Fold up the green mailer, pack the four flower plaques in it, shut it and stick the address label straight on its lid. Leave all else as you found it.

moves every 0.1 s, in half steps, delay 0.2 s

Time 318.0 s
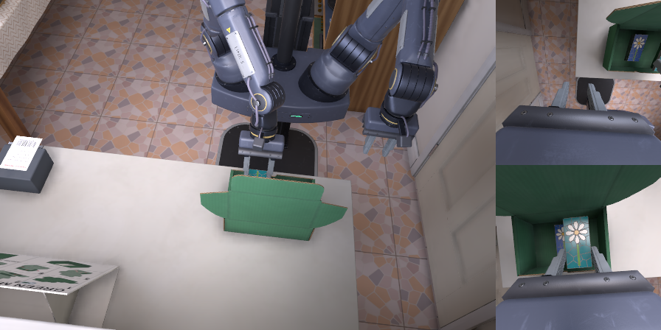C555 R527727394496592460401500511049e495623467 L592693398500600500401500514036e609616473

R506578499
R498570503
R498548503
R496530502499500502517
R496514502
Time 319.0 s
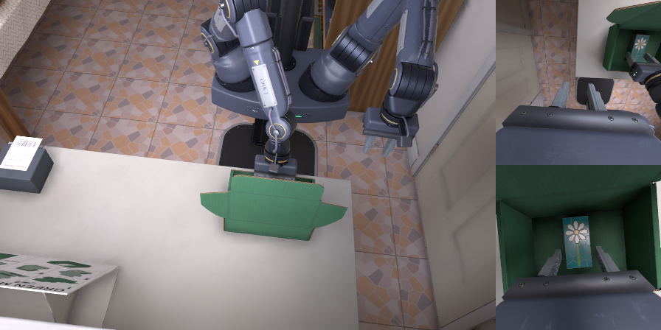C555 R532746392495591459401500511066e508631457 L592693398500600501401500514036e609616473

hold
R499446502
R494394501501494498474
R475376504506476499500
R451394506512458501500
R436412505518440503500
R434426505519428504500
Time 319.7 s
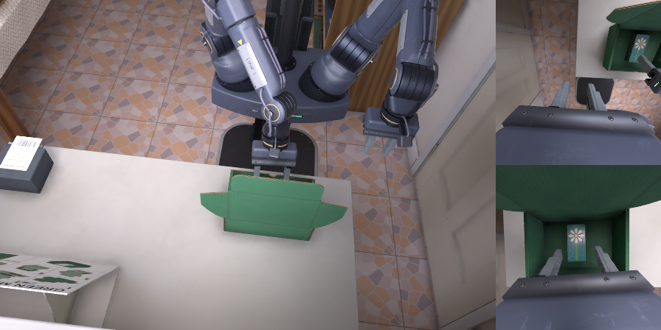C555 R528724393501593463400500496049e489624466 L592693399500600501401500514036e609616473

R434434505521422506500
R435436506520420510500
R438438506519418512500
R440442507516420515500
R435442506514420518500
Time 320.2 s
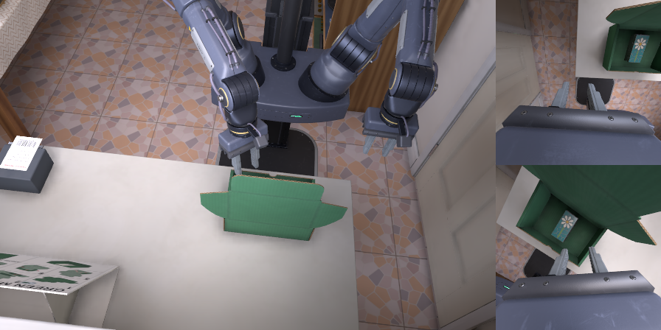C555 R511706394513598485425499434040e469626470 L592693398500600500401500514036e609616473

R435444506511422518500
R425446506510428517500
R417448507507436518500
R441464506503460512500
R476484505
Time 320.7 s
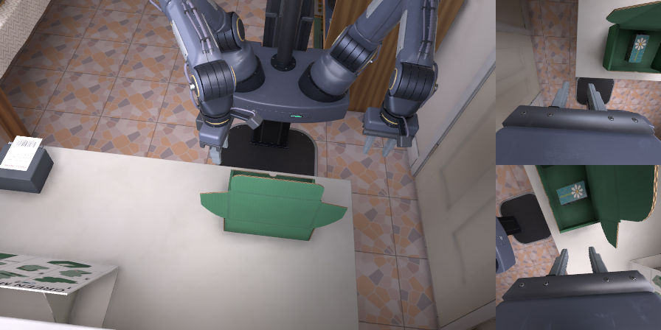C555 R493692395502600500482500402040e465628469 L592693398500600501401500514036e610616473

R499498502
hold
hold
hold
hold
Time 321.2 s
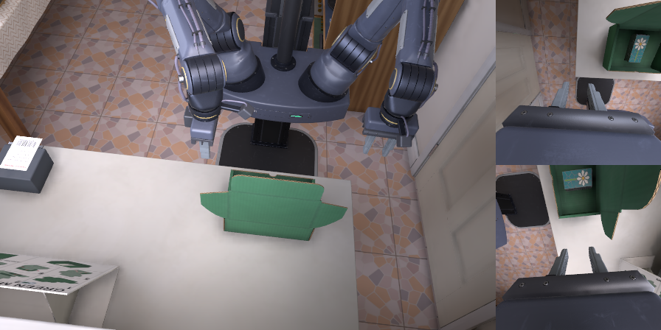C555 R490690395500600500488500401040e465628469 L592693398500600501401500514036e610616473

R502500501
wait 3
R499502462500498497500 L484498478499530502504
R496504422502498494500 L469496454499560502500
R495510404503500492500 L462498441500574503500
R495514411500500493500 L462496441499576504500
R497528440 L462494444498574503500
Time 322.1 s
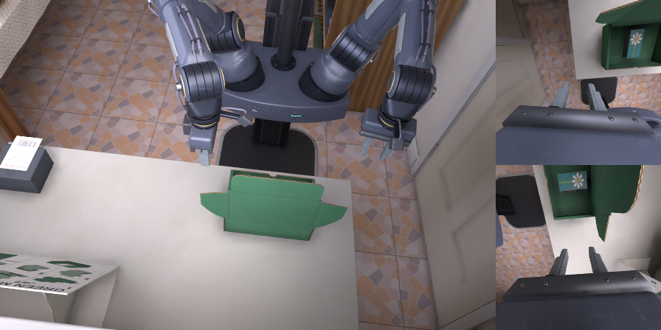C555 R489691385503600502489502401040e468636457 L588693392499600500408499540040e606619465

R497540468498500499500 L462494444498574503500
R498528489 L460496443498574503500
R500510497 L462498441498576503500
R502498501500500500500 L464500445498572503500
R500498503 L467504450499566504500
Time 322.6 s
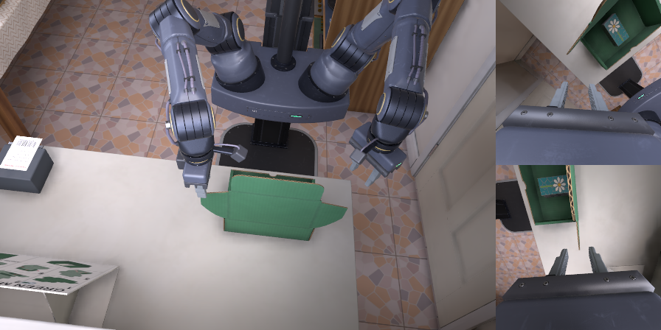C555 R489698373505600502490502401040e470643449 L578692377496600501453497588040e601627450

L474522461498552503500
L484538475499536502500
R500498503 L492530491
L497510498500506500500
L499498502
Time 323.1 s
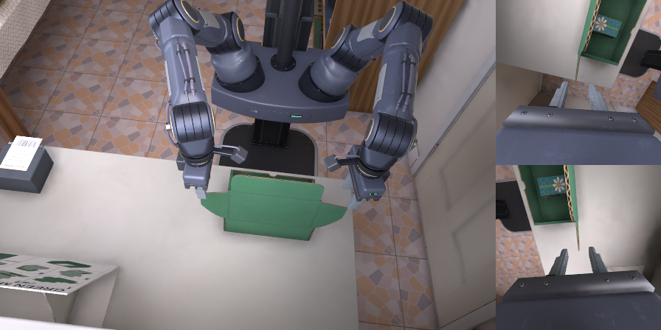C555 R489698373505600502490502401040e470643449 L571698366495600503498497600040e597635440

hold
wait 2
L502498504
L504498505
hold
hold
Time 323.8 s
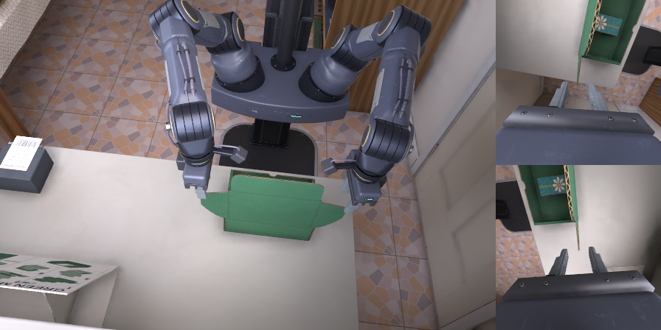C555 R489698373505600502490502401040e470643449 L571698366495600503499497600040e598635440

hold
R503522502500502500490e489512494 L497522500499502502490
R508544503e486514495 L493544500
R508556503 L491556498
R508550503 L493552500498500499500
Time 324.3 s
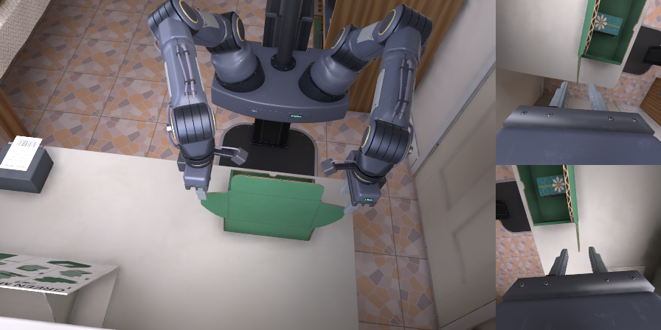C555 R489703373505600502489503401040e468644449 L570703366495600502500498600040e598636439

R504532501498500499465 L498532503
L499510504500500500470
L500498503
hold
hold
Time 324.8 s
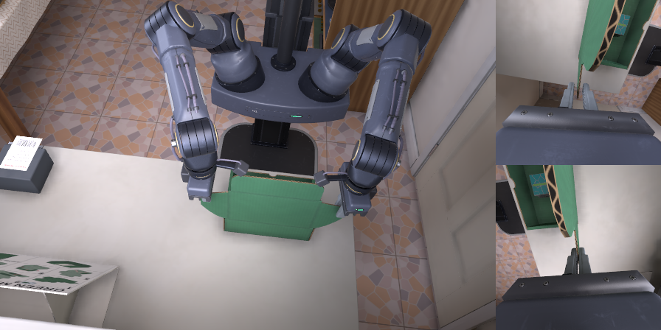C555 R490710373506600502489502401002e467645448 L569710366495600502500498600003e598637438

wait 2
R502496504500504500500 L500498503498496499500
R505496514500524500500 L499498512498478499500
R508496523499546502500 L497498520498458499500
R510496527499558502500 L495498526498446499500
R512496527502560501500 L492498527501442498500
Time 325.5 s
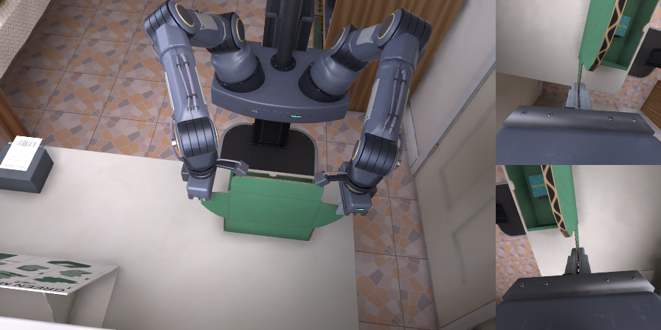C555 R490710375506600501478502403002e467643451 L569710367495600501490498599002e598635440

R516496525502560501500 L488498526501442498500
R518496523502560501500 L488498526500442497500
R520496523500560503500 L485498524500442497500
R523496520502560501500 L483498522501442498500
R524496518502560501500 L482498521500442497500
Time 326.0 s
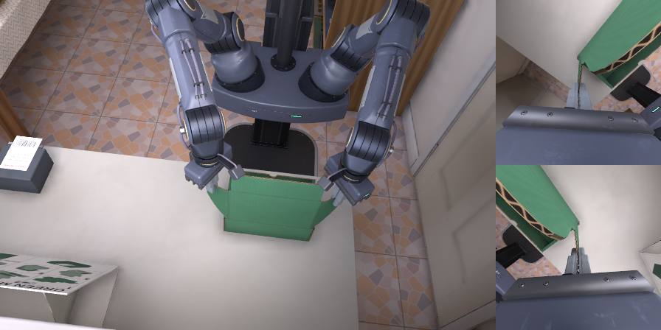C555 R494710381504600498431502427002e469636456 L567710373496600498443499582002e595630446

R524498515500558503500 L481498518500444497500
R526496512500560503500 L478498516500444497500
R527496510502560501500 L478498513500442497500
R527498508502560501500 L476498512498444499500
R527498508497558500500 L479500512496446499500e468494513
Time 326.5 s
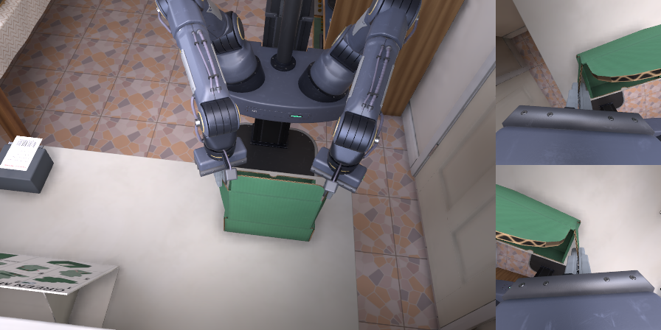C555 R500710384502600497404501473002e474632458 L562710377498600497410500543002e589627449

R524504515487546500500 L484508521483458502500
R516512525473532502500 L493516530469474504500
R510522537459518504500 L501526538456488505500
R506530542451508506500 L506532542448496506500
R503532542450502507500 L507536538449498504500
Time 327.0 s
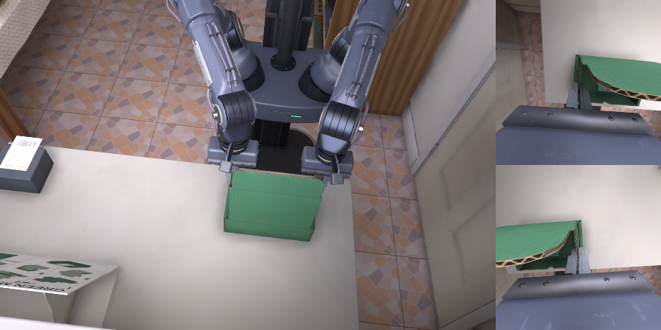C555 R505712388498598483401500513002e478625467 L558712382499598483400500508002e587620461

R502532534455500506500e522474547 L506534532455498504500
R502526527466500505500e527482528 L505528526466500502528
R502512517482502501500e519490514 L502514517482500501500
R502502507e509496504
hold
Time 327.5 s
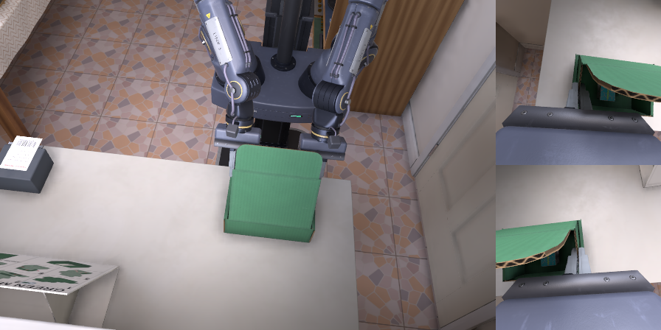C555 R506720396494584446401501513002e482618479 L559720390494584446400499508004e581616475

hold
hold
L504488511
L515460534501502498500
L532440547501508496500
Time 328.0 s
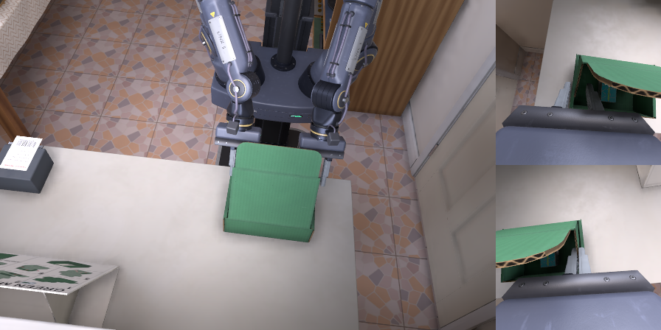C555 R506720396493584446401502514002e483618479 L559720391495584445400499507030e581615476

L564446535499516492500
L581466516503520492510
L573476503515514504500
L552476497527504520500
L526478495541494536500
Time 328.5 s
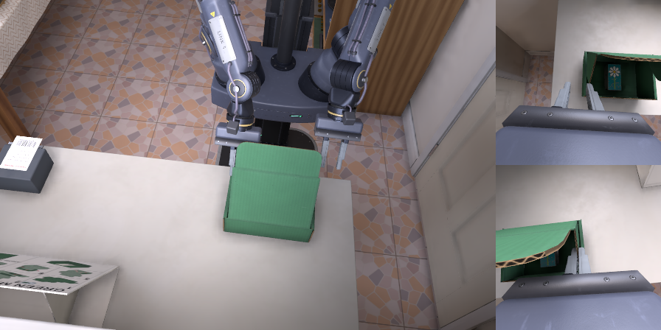C555 R506720396493584446401501514002e483618479 L572709398492585448402502519030e605613485

L508480493550488547500
L494480491555484554500
L492480491555482556500
L490480490557480558500
L492480491557480558500
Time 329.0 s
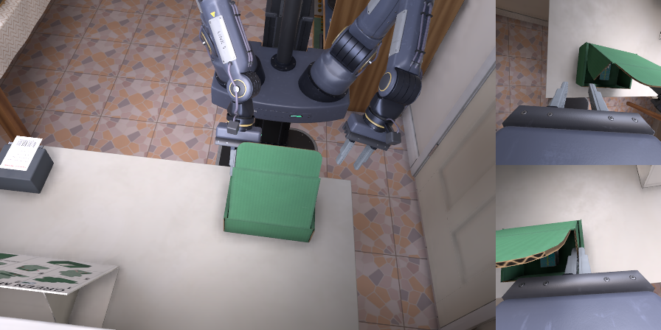C555 R506720396493584446401501514002e483618479 L576704395462591481408462503040e611616474

L492482491556480555500
L493482492558480556500
L492482491558480556500
L492482491560478557500
L490484493558480556500
